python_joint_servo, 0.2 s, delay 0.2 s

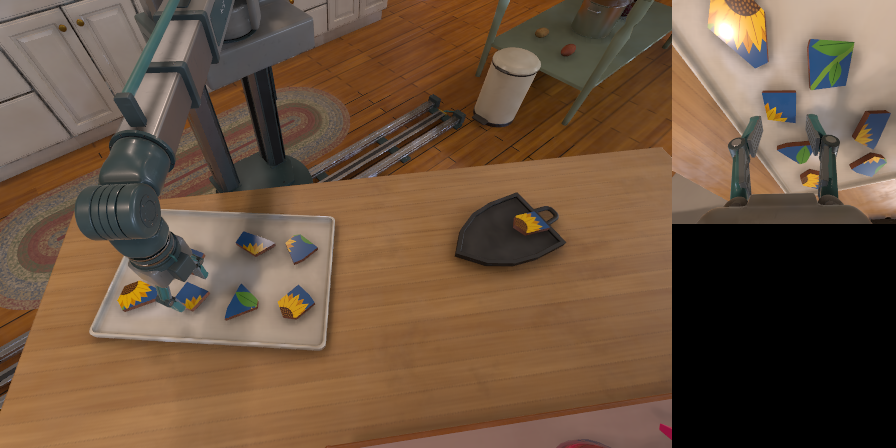R joints 36 90 134 134 0 -90 -65, 637 -429 54, 0 1 -100, -47 88 1, 56. Torso joints 588. Camera 1006 -381 627, -45 35 -82, 62 78 -1
arm.servo_j([0.634, 1.575, 0.134, 0.134, 0.008, -1.577, -1.126])
arm.gripper.move(0.056)
torso.move(0.588)

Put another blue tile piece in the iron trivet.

arm.servo_j([0.640, 1.566, 0.134, 0.134, -0.001, -1.566, -1.126])
